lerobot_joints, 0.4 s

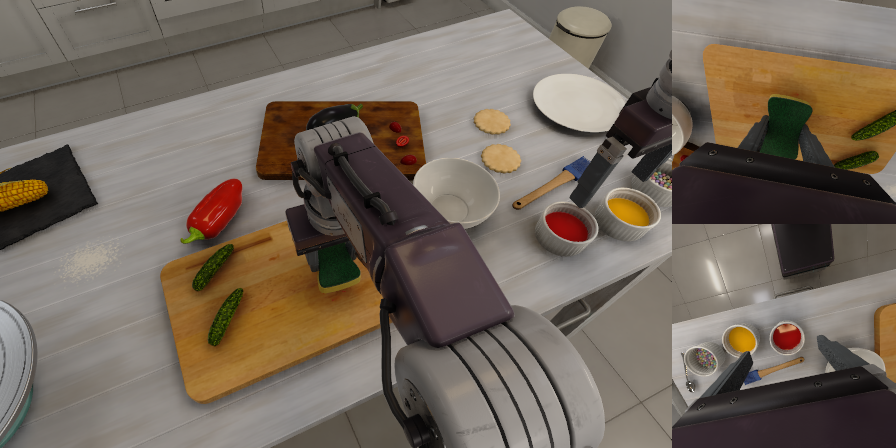R joints 9 36 67 0 76 -9, 506 -255 158, 0 0 -100, 0 100 0, 110. L joints -3 54 52 2 65 -3, 604 156 83, 16 -3 -99, 10 100 -2, 49. Torso joints 632. Camera 293 278 643, 53 -22 -82, -40 -91 -2
{"right_j1.pos": 8.7, "right_j2.pos": 36.5, "right_j3.pos": 67.3, "right_j4.pos": 0.0, "right_j5.pos": 76.2, "right_j6.pos": -8.7, "right_grip.pos": 100, "left_j1.pos": -2.6, "left_j2.pos": 54.1, "left_j3.pos": 51.9, "left_j4.pos": 1.5, "left_j5.pos": 64.9, "left_j6.pos": -3.4, "left_grip.pos": 45, "t1.pos": 631.7}

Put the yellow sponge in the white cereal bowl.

{"right_j1.pos": 8.7, "right_j2.pos": 36.5, "right_j3.pos": 67.3, "right_j4.pos": 0.0, "right_j5.pos": 76.2, "right_j6.pos": -8.7, "right_grip.pos": 100, "left_j1.pos": 4.0, "left_j2.pos": 60.1, "left_j3.pos": 45.9, "left_j4.pos": 0.4, "left_j5.pos": 69.5, "left_j6.pos": -4.2, "left_grip.pos": 44, "t1.pos": 631.7}
